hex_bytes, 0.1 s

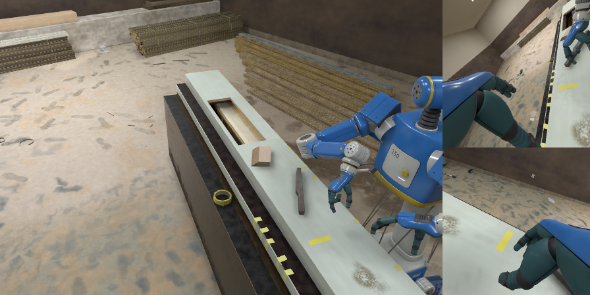R 464 927 1016, 17 93 -33, -94 5 -33, 31, tips 15 15 125, 15 79 125, 6 44 74. L 498 765 703, -23 97 13, 83 26 -49, 96, tips 15 12 123, 21 -106 124, 4 -106 125. Base. Camera 1786, 0 54 84, 100 0 0

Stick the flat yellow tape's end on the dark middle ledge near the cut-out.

7FD8028218027E0803AD0800800800800800800800800800800800800800800800000800800800800800800800800800800800800
